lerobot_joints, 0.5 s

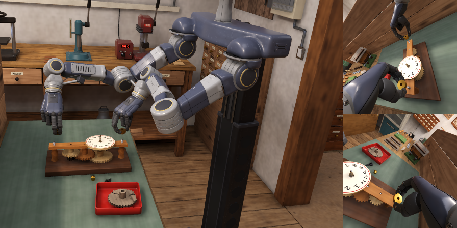R joints 9 63 -21 39 54 -87 -69, 641 -113 160, -1 0 -100, 25 97 0, 20, tips 15 30 124, 24 66 125, 6 64 125, -10 42 56, -22 42 51. L joints -1 65 -88 100 30 -110 106, 403 -53 160, 0 0 -100, -97 -26 0, 21, tips 15 -30 124, 24 -65 125, 6 -66 125, -10 -43 56, -22 -42 51. Torso joints 694. Base. Camera 870 1187 777, -44 -81 -38, -89 45 9
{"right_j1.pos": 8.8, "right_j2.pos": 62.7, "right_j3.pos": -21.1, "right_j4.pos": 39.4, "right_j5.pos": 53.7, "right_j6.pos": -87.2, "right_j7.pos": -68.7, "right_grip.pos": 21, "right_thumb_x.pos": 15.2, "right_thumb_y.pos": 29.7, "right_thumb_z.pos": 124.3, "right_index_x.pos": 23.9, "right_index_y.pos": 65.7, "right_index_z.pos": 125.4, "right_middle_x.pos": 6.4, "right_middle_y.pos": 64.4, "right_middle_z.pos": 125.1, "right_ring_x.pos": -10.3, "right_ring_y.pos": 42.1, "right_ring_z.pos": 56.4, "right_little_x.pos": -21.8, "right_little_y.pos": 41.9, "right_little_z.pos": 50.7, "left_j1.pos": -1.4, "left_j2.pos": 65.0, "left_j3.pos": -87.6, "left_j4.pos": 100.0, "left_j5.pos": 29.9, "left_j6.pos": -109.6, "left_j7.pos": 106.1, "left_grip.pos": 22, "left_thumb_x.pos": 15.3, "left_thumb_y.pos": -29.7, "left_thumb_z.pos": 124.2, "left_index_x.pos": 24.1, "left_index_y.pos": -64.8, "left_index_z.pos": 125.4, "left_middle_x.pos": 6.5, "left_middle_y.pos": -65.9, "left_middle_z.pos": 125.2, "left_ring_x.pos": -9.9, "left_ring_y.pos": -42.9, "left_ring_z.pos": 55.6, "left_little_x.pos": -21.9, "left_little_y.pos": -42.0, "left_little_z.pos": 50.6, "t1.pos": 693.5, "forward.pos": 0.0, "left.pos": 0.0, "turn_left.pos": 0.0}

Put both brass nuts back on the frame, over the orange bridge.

{"right_j1.pos": 6.4, "right_j2.pos": 67.7, "right_j3.pos": -20.7, "right_j4.pos": 29.3, "right_j5.pos": 54.7, "right_j6.pos": -85.3, "right_j7.pos": -75.0, "right_grip.pos": 6, "right_thumb_x.pos": 16.0, "right_thumb_y.pos": 43.5, "right_thumb_z.pos": 120.5, "right_index_x.pos": 22.7, "right_index_y.pos": 58.2, "right_index_z.pos": 123.5, "right_middle_x.pos": 6.2, "right_middle_y.pos": 57.1, "right_middle_z.pos": 122.5, "right_ring_x.pos": -10.6, "right_ring_y.pos": 42.3, "right_ring_z.pos": 56.3, "right_little_x.pos": -21.4, "right_little_y.pos": 41.9, "right_little_z.pos": 50.5, "left_j1.pos": -1.3, "left_j2.pos": 65.0, "left_j3.pos": -87.6, "left_j4.pos": 100.2, "left_j5.pos": 29.9, "left_j6.pos": -109.5, "left_j7.pos": 106.0, "left_grip.pos": 6, "left_thumb_x.pos": 16.8, "left_thumb_y.pos": -43.7, "left_thumb_z.pos": 120.5, "left_index_x.pos": 23.0, "left_index_y.pos": -58.6, "left_index_z.pos": 124.1, "left_middle_x.pos": 6.3, "left_middle_y.pos": -59.4, "left_middle_z.pos": 123.3, "left_ring_x.pos": -10.0, "left_ring_y.pos": -43.2, "left_ring_z.pos": 55.5, "left_little_x.pos": -21.2, "left_little_y.pos": -41.1, "left_little_z.pos": 51.3, "t1.pos": 693.5, "forward.pos": 0.0, "left.pos": 0.1, "turn_left.pos": 0.0}
